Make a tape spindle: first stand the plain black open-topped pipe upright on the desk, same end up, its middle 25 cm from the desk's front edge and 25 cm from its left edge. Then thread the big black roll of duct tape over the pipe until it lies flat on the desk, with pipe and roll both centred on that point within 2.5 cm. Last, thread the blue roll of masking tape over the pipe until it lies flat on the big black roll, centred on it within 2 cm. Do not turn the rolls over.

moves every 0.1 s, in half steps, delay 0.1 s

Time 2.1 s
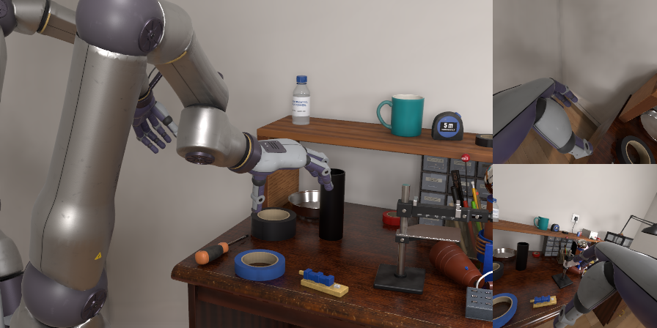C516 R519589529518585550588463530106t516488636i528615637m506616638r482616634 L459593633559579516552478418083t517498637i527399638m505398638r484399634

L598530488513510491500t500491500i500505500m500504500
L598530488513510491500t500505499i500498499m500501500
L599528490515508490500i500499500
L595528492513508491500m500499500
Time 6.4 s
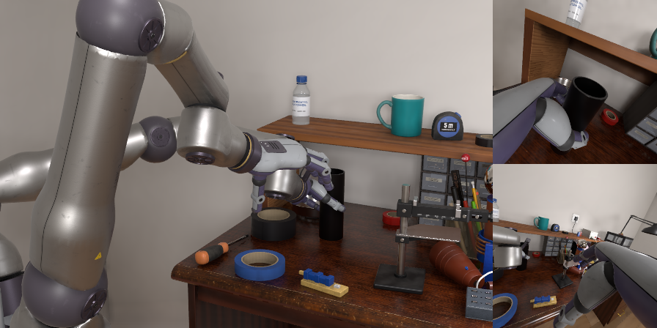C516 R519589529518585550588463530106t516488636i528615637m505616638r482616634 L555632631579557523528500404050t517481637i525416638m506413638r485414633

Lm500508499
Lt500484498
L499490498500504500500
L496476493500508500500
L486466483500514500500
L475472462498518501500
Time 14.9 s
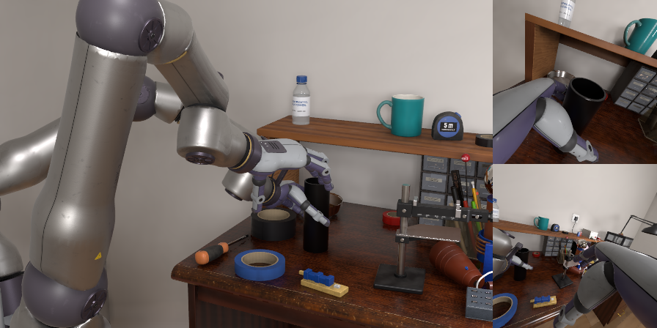C516 R519589529518585550588463530106t516488636i528615637m505616638r482616634 L544632612579561503504500400100t521511636i527397637m506392639r483394633

Lt498511496m500492499r499492498
Lt499510496i500499501m500492499r499493498
L496498501t499507497i500497501m500488498r499492499
L476484499i500496500m500489498
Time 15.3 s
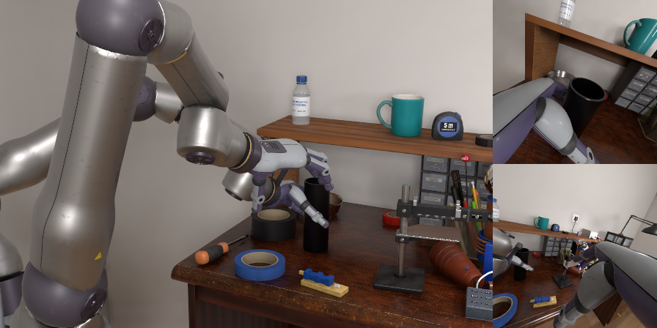C516 R519589529518585550588463530106t516488636i528615637m506616638r482616634 L544632612579561503504500400106t519522632i527396637m506382638r482384631

L450470500i501494499m500491498r500495500
L427462505i501494499m500494499r500495499
L413464517500498500500r500495499
L413476531501486502500i500497500r500495499
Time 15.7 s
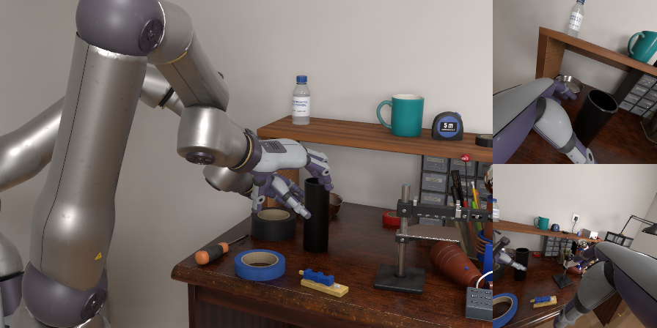C516 R519589529518585550588463530106t516488636i528615637m506616638r482616634 L531625613579561504504500400106t518524631i528389637m505371636r482377631

L422492542505474504500i500497500r500496499
L432506553506466506500i500497500r500496499
L440516561506464506500i500495499
L449520558505466504500i501495498
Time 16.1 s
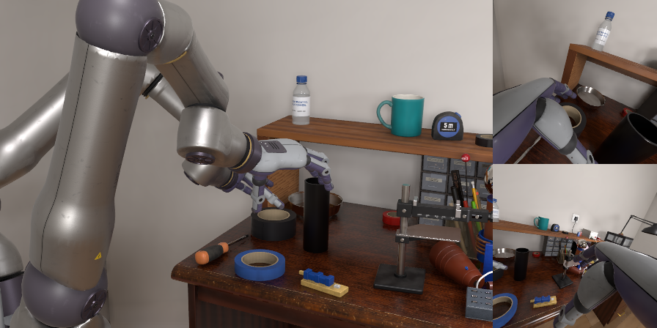C516 R519589529518585550588463530106t516488636i528615637m506616638r482616634 L515624624576562521524504403106t518524631i528385637m506370636r481372629

L458518549507470503500i501494498
L476510528504482502500
L492504510i500498500
Li500497499
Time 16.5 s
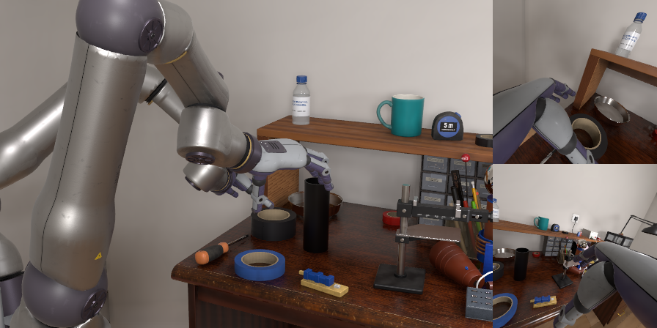C516 R519589529518585550588463530106t516488636i528615637m506616638r482616634 L507627633570562535540507408106t519525631i529379634m505370636r481371629

Li500496498
L504502502
L521516510
L541534518
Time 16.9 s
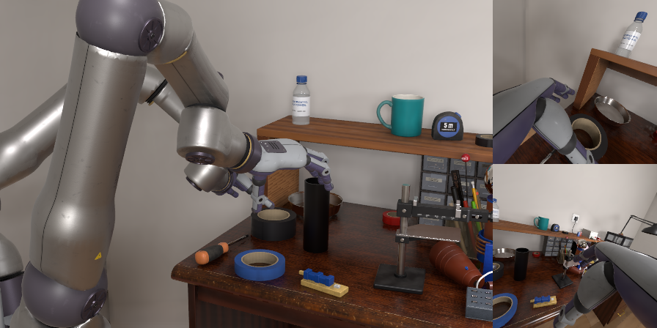C516 R519589529518585550588463530106t516488636i528615637m506616638r482616634 L508627633570563535540507409106t519525631i529375633m506370636r481371629

L549548523
L549556523
L537550516
L523540509
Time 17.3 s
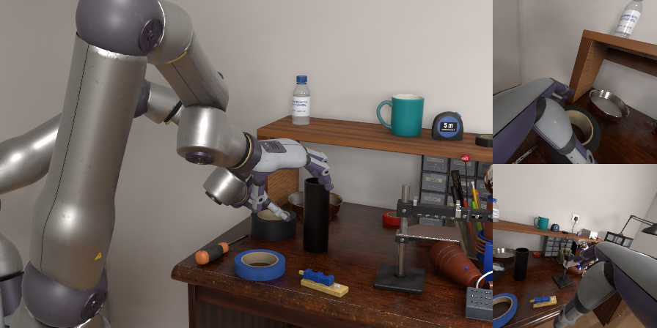C516 R519589529518585550588463530106t516488636i528615637m506616638r482616634 L518638638569563535540507409106t519525631i530375633m506370636r481371629

L508520504
hold
hold
hold
Lt498490504m500514503r501513505
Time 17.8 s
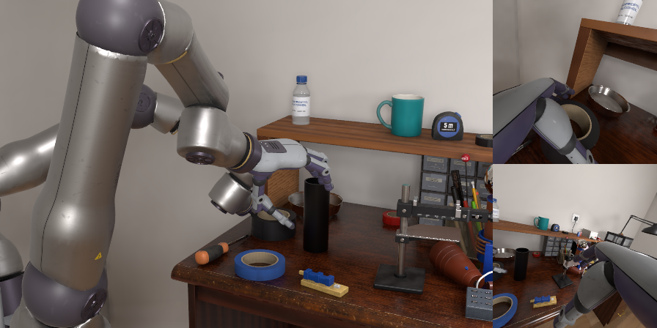C516 R519589529518585550588463530106t516488636i528615637m505616638r482616634 L520642639570563535540507409106t519525631i530375633m505370636r481371629

Lt497482505m500516504r502516506
Lt496476506m500517504r502516505
Lt497478504m500517502r502516504
Lt494482503m500517501r502516503
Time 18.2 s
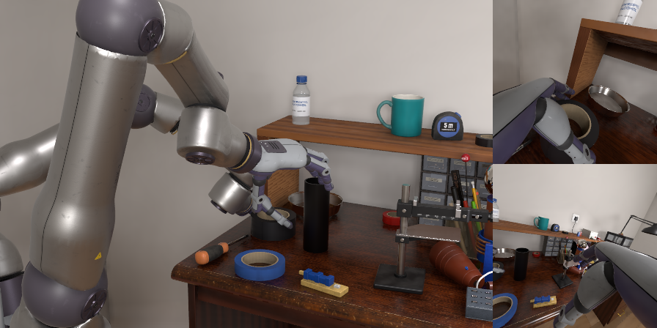C516 R519589529518585550588463530106t516488636i528615637m505616638r482616634 L520642639570563535540507409106t516510635i530375633m505384639r482385635

Lr502516503
Lt493481503m500514501
Lt491479503m500512501r501513502
Lt489478502m500511501
Lt487477502
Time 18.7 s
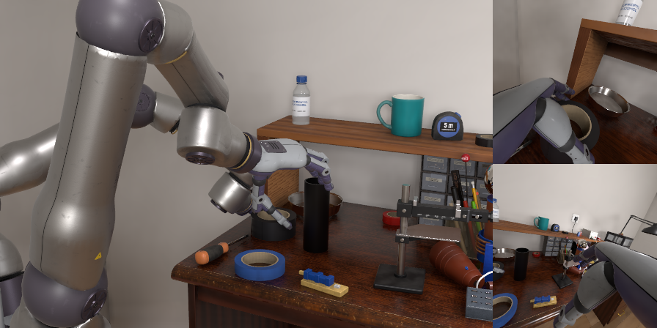C516 R519589529518585550588463530106t516488636i528615637m505616638r482616634 L520642639570563535540507409106t513512635i530375633m505388640r483388636

hold
hold
L500480500
L500452500
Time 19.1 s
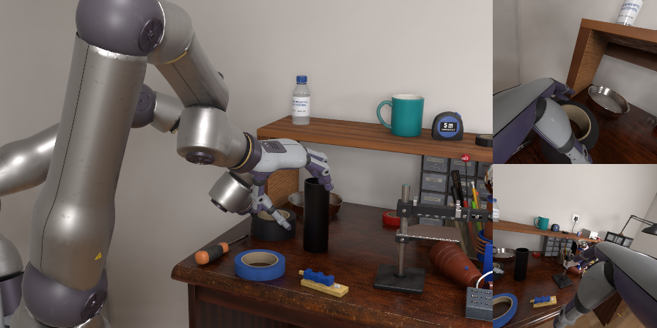C516 R519589529518585550588463530106t516488636i528615637m505616638r482616634 L520641639570563535540506409106t509512635i530375633m505387640r483387635

L501422502502502499500
L500406500500504500500
L500394500500506500500
L500390500500508500500
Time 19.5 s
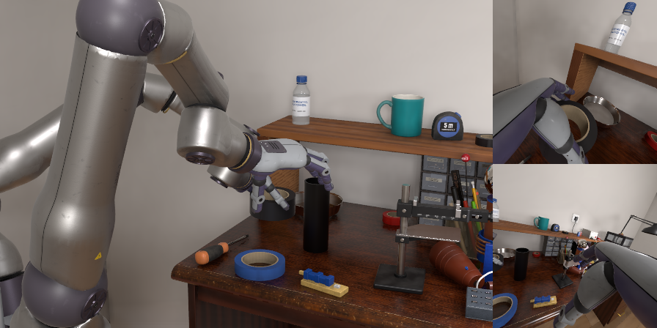C516 R519589529518585550588463530106t516488636i528615637m506616638r482616634 L520624639570563534538507408106t503512634i530375633m505387640r483386635

L501392502500510500500
L505396497499510498500
L519402482499510498500
L537422461500508500500
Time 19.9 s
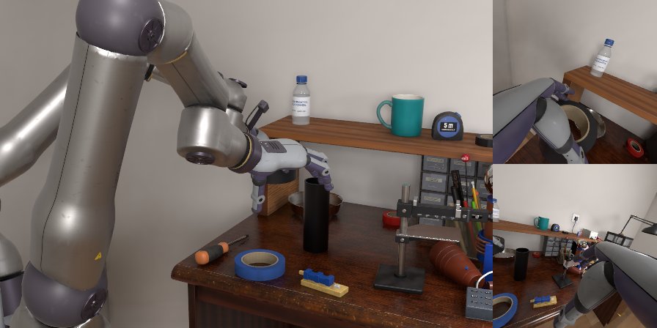C516 R519589529518585550588463530106t516488636i528615637m506616638r482616634 L521601638573562529532506406106t503512634i530375633m505387640r483386635

L556452443500508500500
L567482431497510499500
L569502427497510499500
L566504432500508500500
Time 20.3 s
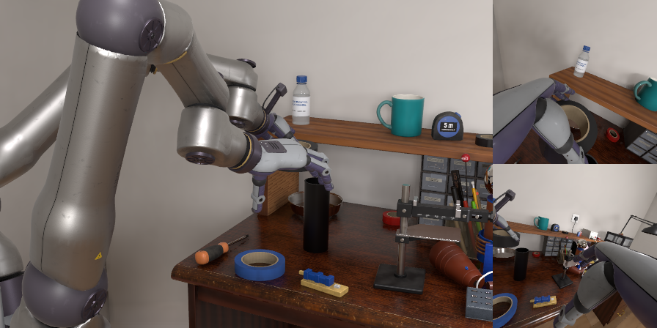C516 R519589529518585550588463530106t516488636i528615637m505616638r482616634 L534593625574563523526505403106t503512634i530375633m506387640r483386635

L557506441500506500500
L542504455499504498500
L523502477
L507500493502502499500
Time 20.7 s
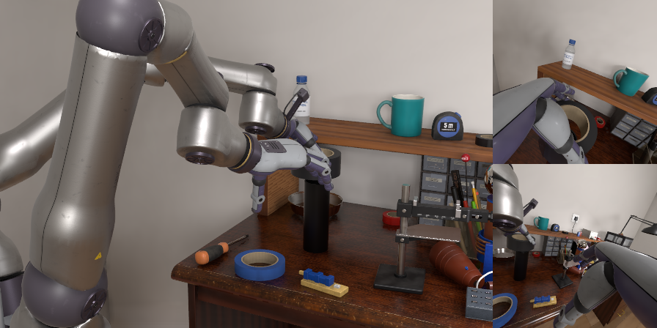C516 R519589529518585550588463530106t516488636i528615637m505616638r482616634 L545594613575563520522505403106t503512634i530375633m506387640r483386635

hold
hold
L500512500496500501500
L500528500494500502500
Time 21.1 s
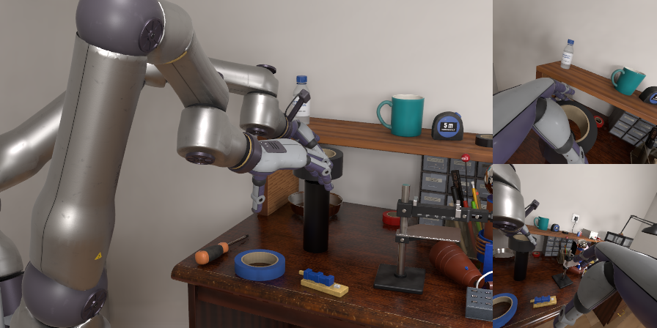C516 R519589529518585550588463530106t516488636i528615637m505616638r482616634 L545594613576562520522505402106t503512634i530375633m505387640r483386635

L498544501
L500554500
L500560500
L500562500
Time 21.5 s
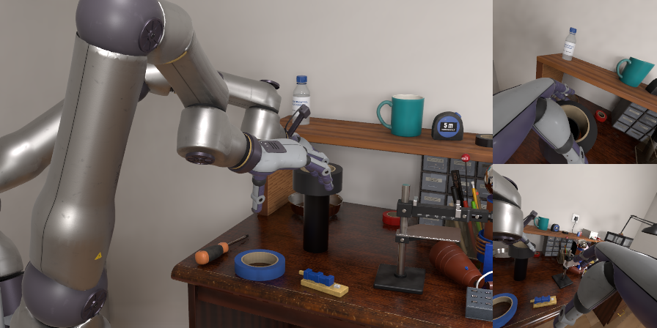C516 R519589529518585550588463530106t516488636i528615637m506616638r482616634 L545605613575563518521503402106t503512634i530375633m506387640r483386635

L500564500
L499564498
L497566499
L498566501
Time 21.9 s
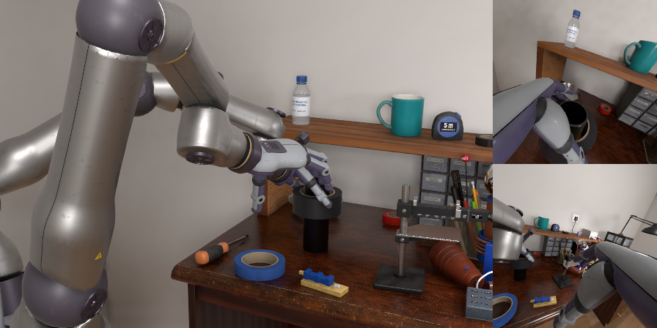C516 R519589529518585550588463530106t516488636i528615637m505616638r482616634 L545619613575563518521503402106t503512634i530375633m506387640r483386635

L500564500
L499562498
L499560498
L500552500
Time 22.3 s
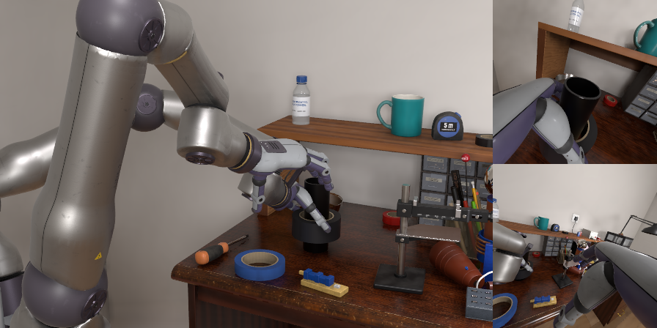C516 R519589529518585550588463530106t516488636i528615637m505616638r482616634 L545633613575563518521503402106t503512634i530375633m505387640r483386635

L500540500
L498528501
L499514498
L499504498
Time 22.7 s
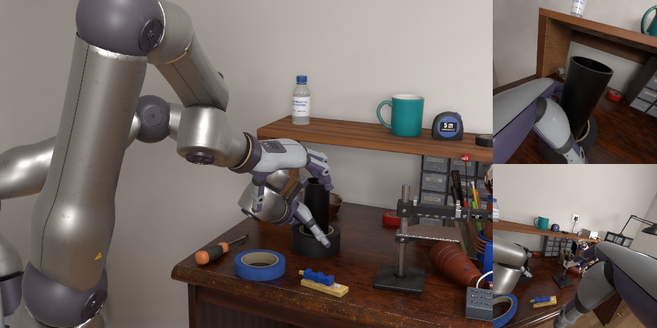C516 R519589529518585550588463530106t516488636i528615637m505616638r482616634 L545641613575563518521503402106t503512634i530375633m505387640r483387635

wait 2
Lt515515496m500487498r499486495
Lt514522492m500484496r498484494
Lt514523491m500484496
L500502500t507514492m500487496r499489496
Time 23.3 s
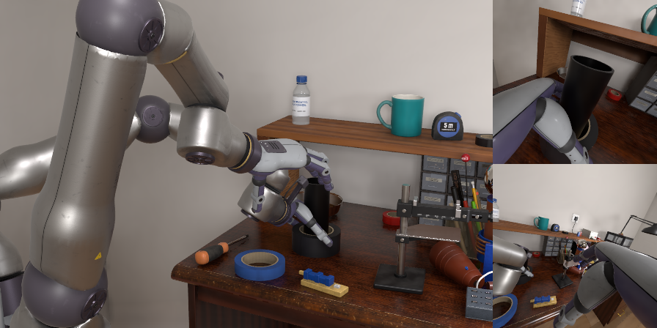C516 R519589529518585550588463530106t516488636i528615637m505616638r482616634 L545641613575563518521503402106t514522632i530375633m506378638r482377632

Lt502500500m500495499r500497499
Lt499495503m500499500r500501500
Lt499492505m500503501r500503501
hold
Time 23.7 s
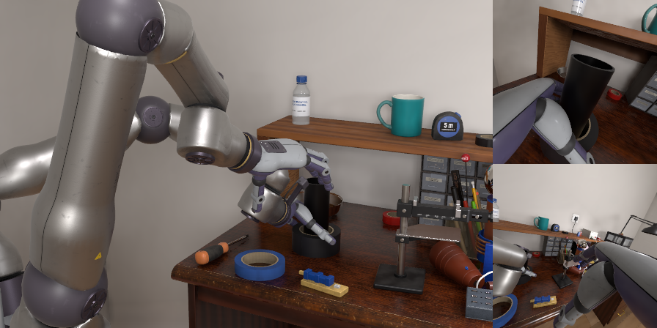C516 R519589529518585550588463530106t516488636i528615637m506616638r482616634 L545642613575563518521503402106t519530628i530375633m505368635r481369629

hold
L486472497
L470448494500502500500
L443440487501510502500
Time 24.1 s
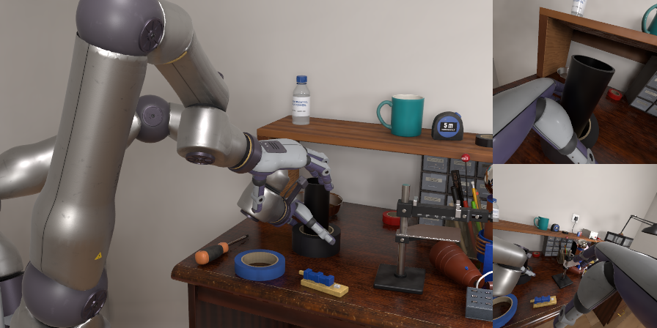C516 R519590529518585550588463530106t516488636i528615637m505616638r482616634 L544640613575563518521503402106t519525631i530375633m505370636r481371630

L422450480502520503500
L411464468505524504500
L411484456505524504500
L410498444505524504500
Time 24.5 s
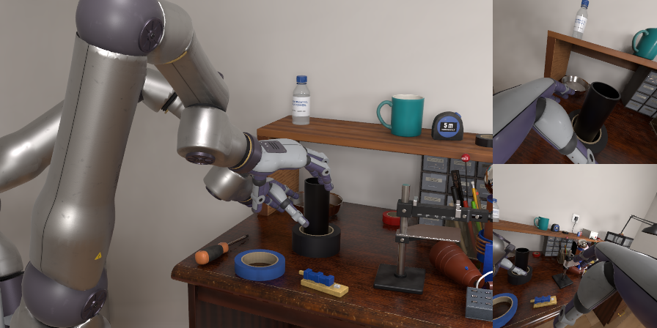C516 R519589529518585550588463530106t516488636i528615637m505616638r482616634 L528629608576564511509505401106t519525631i530375633m506370636r481371630

L414508439505524504500
L417514437505524504500
L420514438502524503500
L433512446502520503500
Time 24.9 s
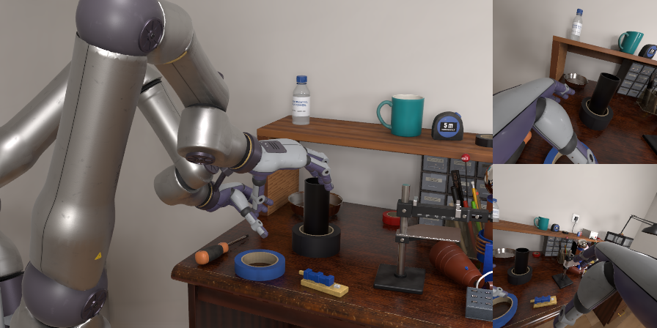C516 R519589529518585550588463530106t516488636i528615637m506616638r482616634 L509630594575566499490509401106t519525631i530375633m506370636r481371630

L445510457504516502500
L469508475501510502500
L493502493
hold
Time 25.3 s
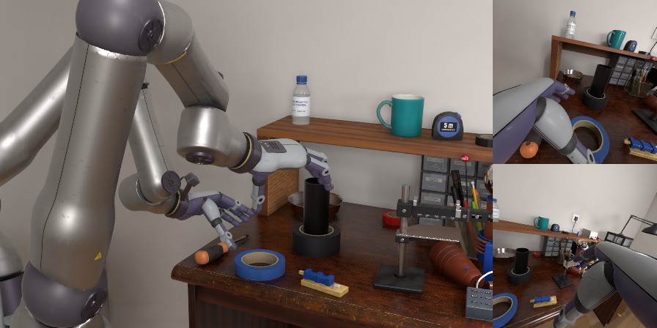C516 R519589529518585550588463530106t516488636i528615637m506616638r482616634 L497632585574567491478511403106t519525631i530375633m506370636r481371630

L500500500
L504504499
L521518496
L541534492
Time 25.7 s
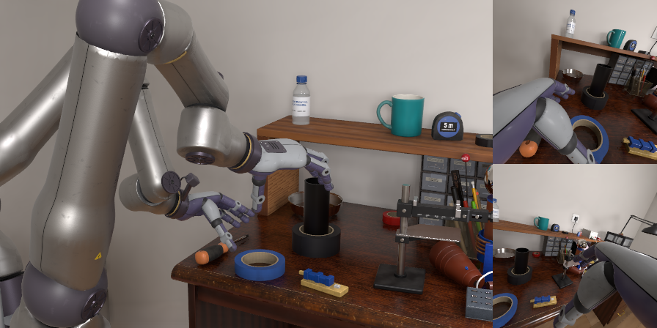C516 R519589529518585550588463530106t516488636i528615637m505616638r482616634 L498632585574567491478510403106t519525631i530375633m505370636r481371630

L551548490
L552556487
L538552492
L519538497
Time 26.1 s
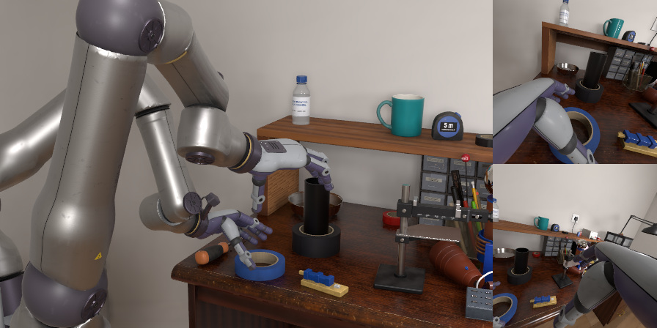C516 R519589529518585550588463530106t516488636i528615637m506616638r482616634 L509643582573567491478510403106t519525631i530375633m505370636r481371630

L509520499
L503508498
hold
hold
Lt501490504m500508501r501510503
